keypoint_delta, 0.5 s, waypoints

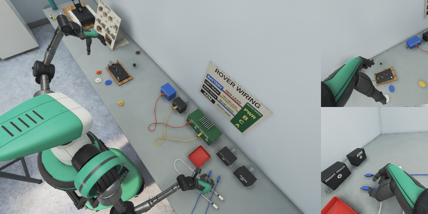R 325 1065 135, 48 70 52, 73 0 -68, 13, tips 15 27 124, 15 67 126, 6 43 74, -10 41 66, -21 39 60. L -363 677 805, 0 100 0, -66 0 -75, 96, tips 15 12 123, 21 -106 124, 4 -106 125, -13 -107 122, -28 -104 102. Base. Camera 1911, 3 86 51, 100 -3 0

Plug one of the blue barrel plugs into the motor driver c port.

R518533522504501497498501503t499500500i500500500m500500500r500500500l500500500 L500500500 B500500500
